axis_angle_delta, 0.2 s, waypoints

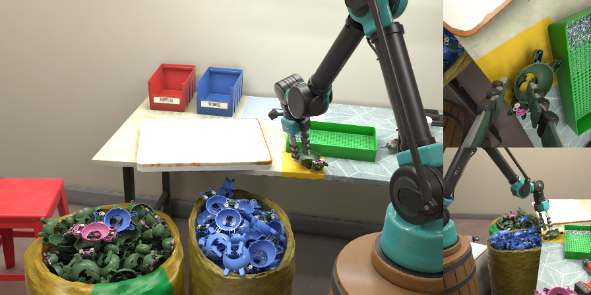R 506 -574 733, -19 -26 -95, -54 -77 32, 32. Camera 462 1067 1540, 17 -88 -44, -98 -19 2

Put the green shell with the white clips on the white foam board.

position: -0.2 -0.4 -1.3; rotation: 0.76 -0.04 -0.65 0.1
